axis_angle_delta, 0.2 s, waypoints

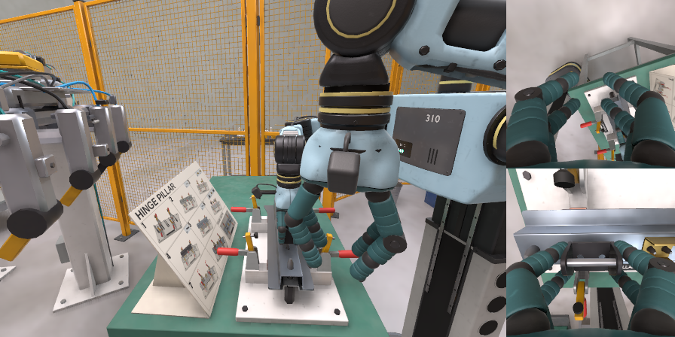R 453 8 150, 0 0 -100, -17 -98 0, 49, tips 18 -32 130, 19 33 131, -19 33 131, -19 -32 131. L 484 322 327, 0 -1 -100, 86 -52 0, 26, tips 19 22 131, 19 -21 131, -19 -21 131, -19 21 131. Base. Camera 597 525 487, -11 -95 -29, -99 12 -2

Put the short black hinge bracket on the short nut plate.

right position: -0.1 0.0 -0.6; rotation: -0.62 0.31 0.73 0.7; gripper: 3.4; thumb: 0.0 3.2 -1.2; index: 0.0 -4.9 -2.5; middle: 0.0 -4.9 -2.5; ring: 0.0 4.7 -2.3
left position: 0.0 0.0 0.0; gripper: 2.7; thumb: 0.0 0.0 0.0; index: 0.0 0.0 0.0; middle: 0.0 0.0 0.0; ring: 0.0 0.0 0.0
base: 0.0 0.0 0.0
